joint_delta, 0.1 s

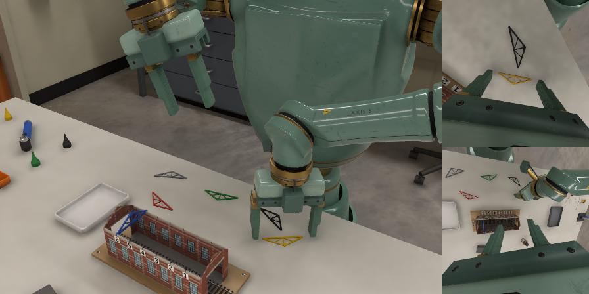R joints 115 31 -86 93 147 -102 85, 497 -72 280, -7 33 -94, -18 92 34, 50. L joints 100 23 -111 110 106 -83 143, 418 68 22, 0 0 -100, -51 86 0, 93. Torso joints 269. Camera 984 230 550, -76 -39 -52, -46 89 0

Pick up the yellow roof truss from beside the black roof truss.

L489498496493486506498500
